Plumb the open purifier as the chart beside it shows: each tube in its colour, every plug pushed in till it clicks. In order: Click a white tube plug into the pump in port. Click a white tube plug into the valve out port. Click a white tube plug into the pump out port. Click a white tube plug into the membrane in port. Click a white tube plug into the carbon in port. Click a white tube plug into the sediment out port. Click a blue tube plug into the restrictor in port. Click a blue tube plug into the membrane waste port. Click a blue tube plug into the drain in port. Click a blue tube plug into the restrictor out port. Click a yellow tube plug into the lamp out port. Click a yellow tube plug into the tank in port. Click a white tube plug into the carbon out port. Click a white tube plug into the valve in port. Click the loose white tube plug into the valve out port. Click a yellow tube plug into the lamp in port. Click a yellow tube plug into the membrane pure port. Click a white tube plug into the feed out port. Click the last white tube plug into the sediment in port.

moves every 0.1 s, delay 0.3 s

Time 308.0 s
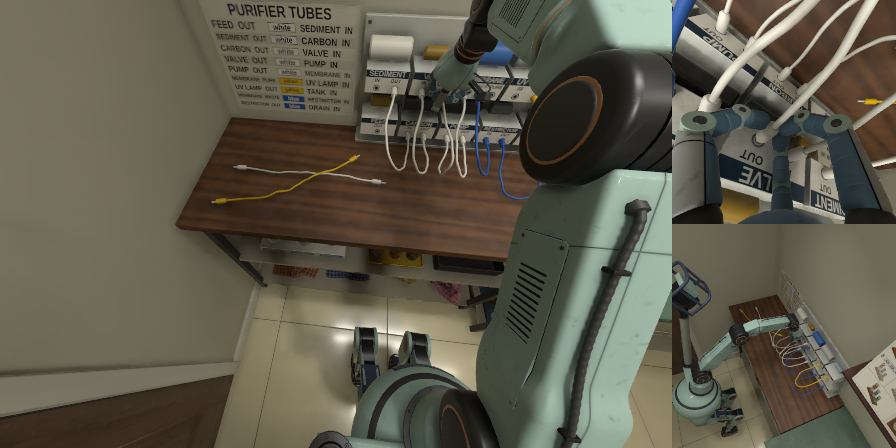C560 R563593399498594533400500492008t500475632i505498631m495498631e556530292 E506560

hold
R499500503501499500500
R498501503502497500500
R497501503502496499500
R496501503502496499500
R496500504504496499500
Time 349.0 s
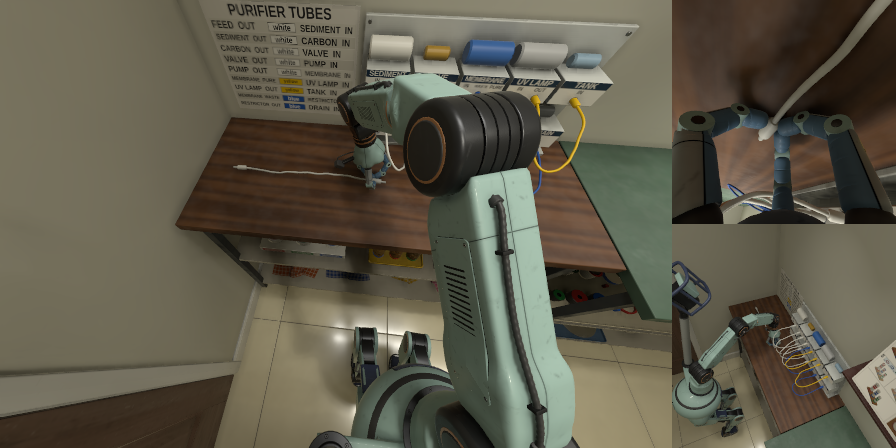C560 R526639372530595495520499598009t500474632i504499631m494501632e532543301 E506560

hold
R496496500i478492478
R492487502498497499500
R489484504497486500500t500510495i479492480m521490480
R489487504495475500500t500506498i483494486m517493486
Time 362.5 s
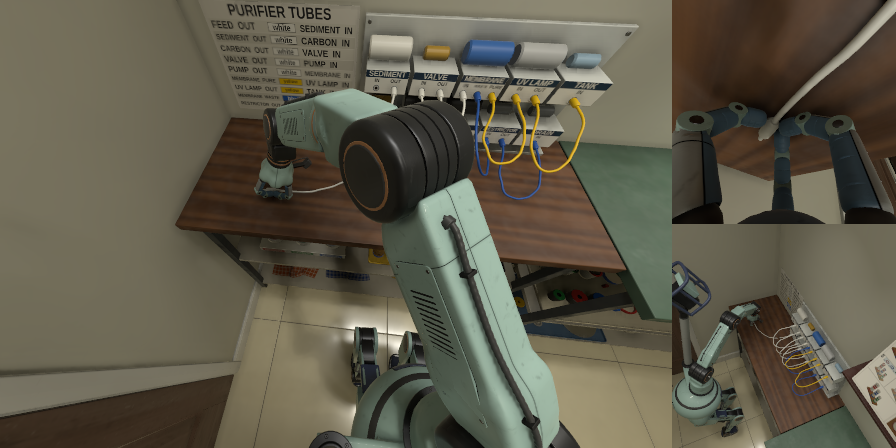C560 R448639355469595499504500400012t500471633i504500632m492502634e514541293 E506560

Rt500516492i479490478m525489476
hold
Rt500511495m523491478
Ri479491478
R499504501
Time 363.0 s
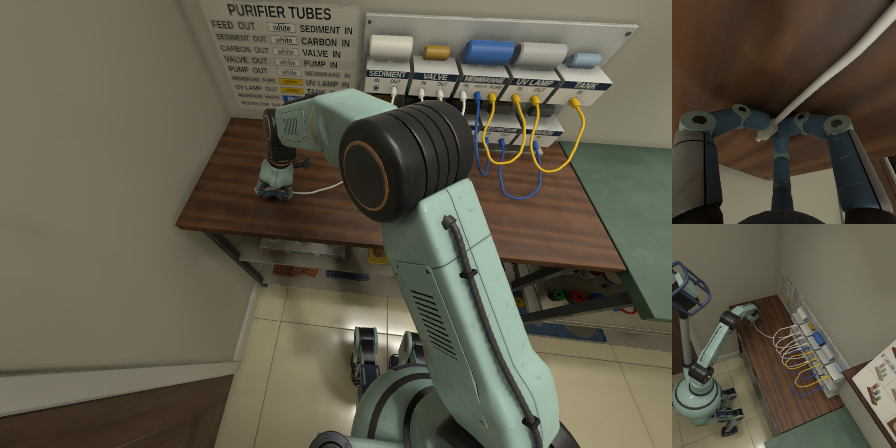C560 R448639355469595499504500400008t500475631i504499631m493500632e513541293 E506560

R501490501500501501500
R505475502501503500500
R513465504501506500500t500509496i480492481m521491481
R520464506501508499500t500505498i484494486m517494486
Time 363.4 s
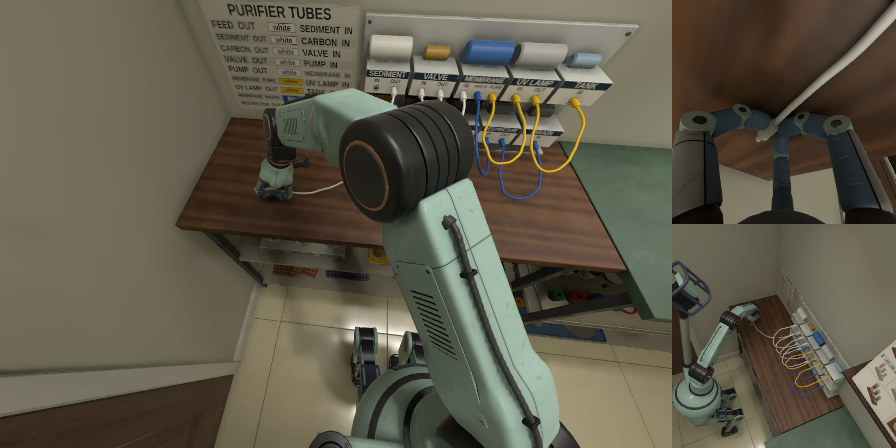C560 R448639355469595498504499400008t500475631i504499631m494500632e514541293 E506560

R524466508501509498500
R527465509501511498500t500507498i483494485m519493485
R530463510502512498500t500507497
R532462510502513497500
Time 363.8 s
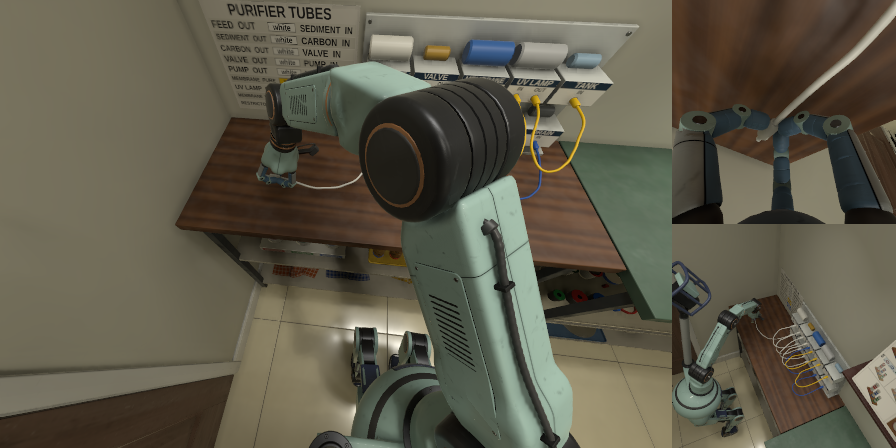C560 R455624357470595503494501400008t500475631i504499632m494500632e518534289 E506560

R536464512502515497500t500509496i481493482m520492482
R540467514502518497500t500510495i479492479m522491479
R545472515502522496500t500511495i479491478m523491478
R547477517503524495500t500511494i478491478
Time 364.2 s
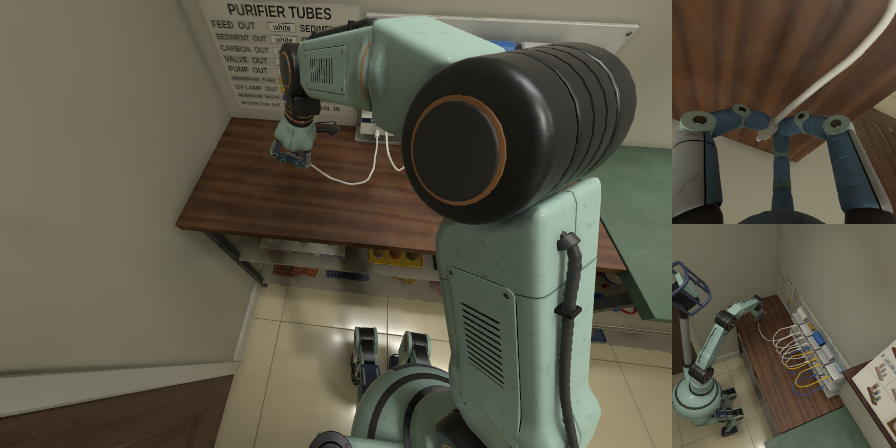C560 R468609362474596511475504403008t500475631i504499632m494500632e526526284 E506560

R548479518503525495500
R549480518503525495500
R548481518504525495500
R547483520504526494500
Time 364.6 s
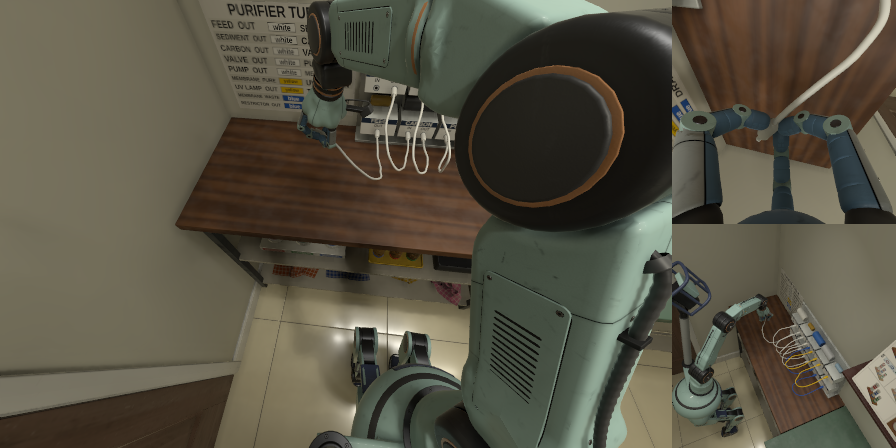C560 R488597369484596522445510417008t500475631i504499632m494500632e533520279 E506560

R542490523504529494500
R534499527504531494500
R525509530504532494500
R518515532504531494500
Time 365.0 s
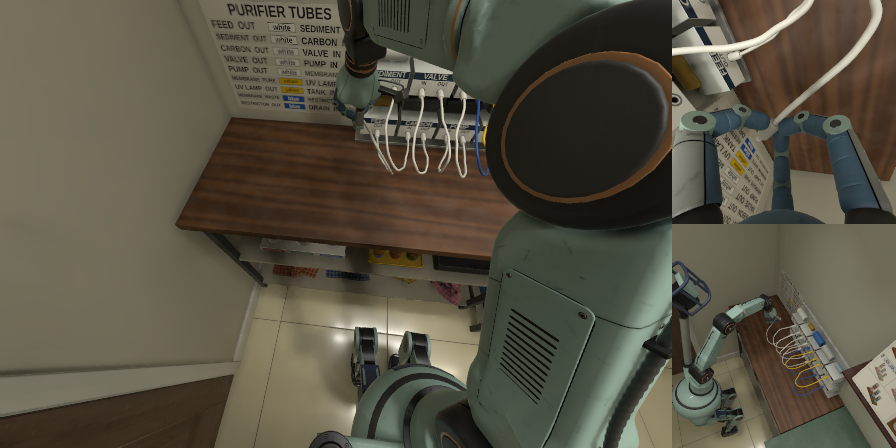C560 R509589378501595530419518444008t500475631i504499632m494500632e537518278 E506560

R512514533503522495500
R507509529502512497500
R503505518
Rt500510495i480492480m521491480
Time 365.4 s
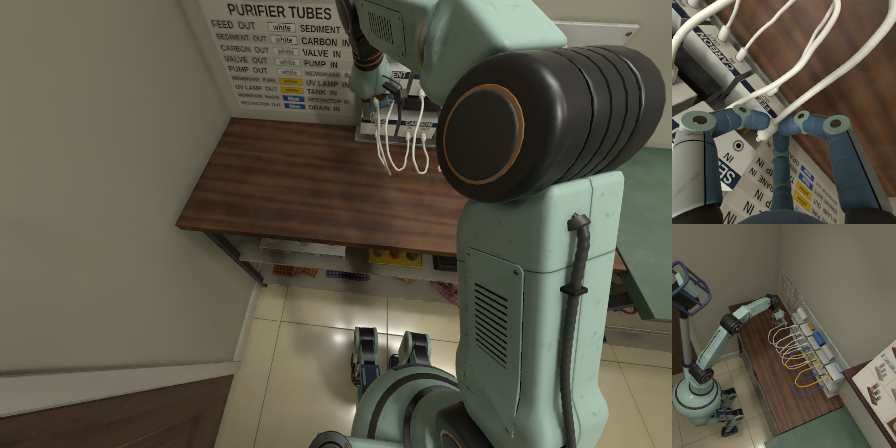C560 R520592391522593529405527486007t500475631i504499632m494500632e534528288 E506560

Rt500506497i484494485m518494485
hold
R500500500
hold
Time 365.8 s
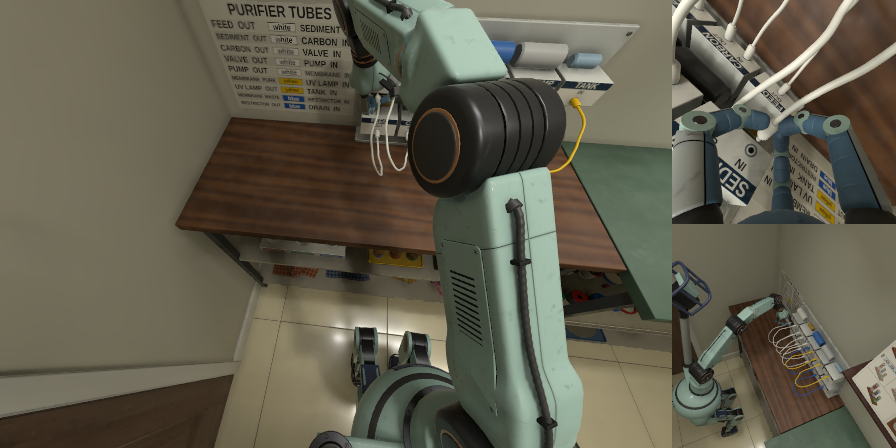C560 R521594398525592529404528493008t500475631i504499632m494500632e532537297 E506560

R500499501
R500497503
R500496504500500499500
R499496504
R499496504
